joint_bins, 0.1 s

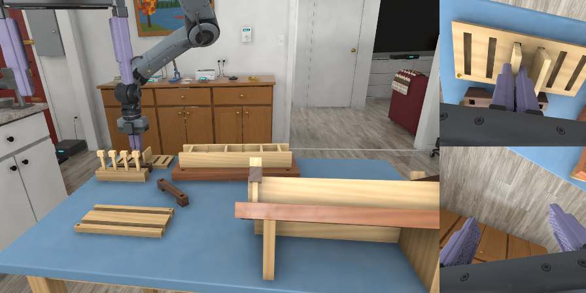R joints 124 -7 -122 116 -44 16 -149, 317 46 1227, 0 0 -100, 0 100 0, 94. L joints -37 34 -102 82 60 -37 22, -294 190 892, 1 -1 -100, 59 81 0, 7. Torso joints 765. Base. Camera 680 42 1263, -83 41 -37, 46 89 -5

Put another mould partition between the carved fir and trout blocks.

128 128 128 128 128 128 128 255 125 134 125 142 140 127 116 0 128 128 128 128
